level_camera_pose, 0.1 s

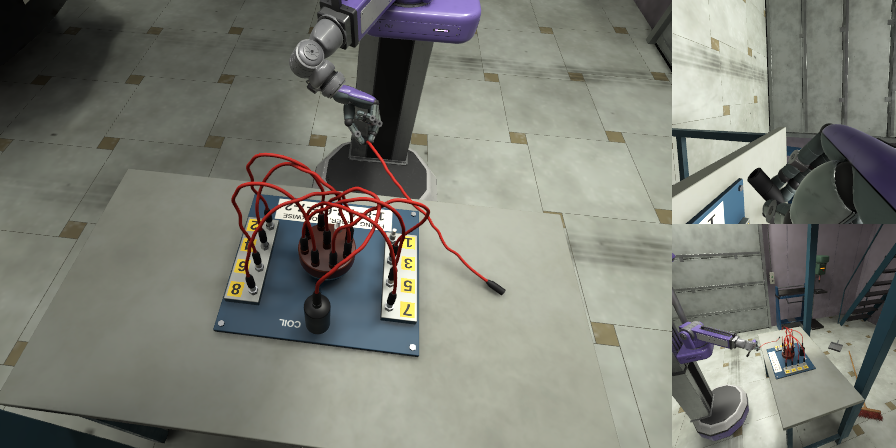R 92 671 730, 22 72 -66, 96 -3 28, 8, tips 17 33 122, 22 58 122, 7 54 123, -8 29 64, -17 31 56. Base. Camera 823, 2 82 57, 100 -2 0
R523668432522572434596497528008t500500500i500500500m500500500r500500500l500500500 B500500500

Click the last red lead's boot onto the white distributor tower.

R517664426515559421598499517000t503537480i498480492m497483491r500500499l500500501
